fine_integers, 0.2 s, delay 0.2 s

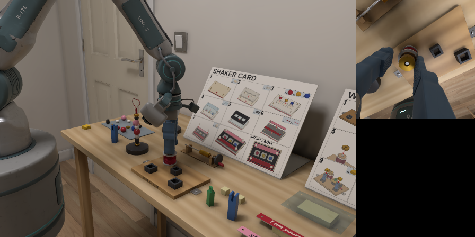R 484 -114 868, 0 0 -100, -51 -86 0, 43. Base. Camera 177 -872 1245, 38 87 -32, 92 -40 2
48371,-11384,86839,30305,-8279,39,4342,0,0,0

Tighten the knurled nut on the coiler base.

48488,-11223,86481,30417,-7818,24,342,22,6,0
